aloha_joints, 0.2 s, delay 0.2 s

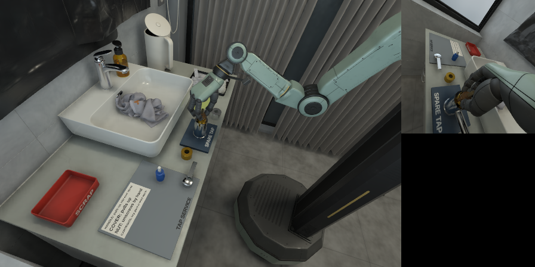R joints -14 15 101 26 -89 -41, 571 234 138, 0 0 -100, 47 88 0, 18, tips 20 37 148, 33 74 150, 6 75 150, -14 48 74. Torso joints 718. Base. Camera 316 792 684, 28 -62 -74, -86 -50 10
[-0.253, 0.263, 1.769, 0.461, -1.561, -0.715, 0.15, 0.020, 0.037, 0.148, 0.033, 0.074, 0.150, 0.006, 0.075, 0.150, -0.014, 0.048, 0.074, 0.718, 0.000, 0.000, 0.000]

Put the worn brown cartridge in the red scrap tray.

[-0.252, 0.269, 1.793, 0.461, -1.587, -0.703, 0.02, 0.026, 0.083, 0.126, 0.027, 0.049, 0.139, 0.006, 0.051, 0.138, -0.014, 0.050, 0.069, 0.718, 0.000, 0.000, 0.000]
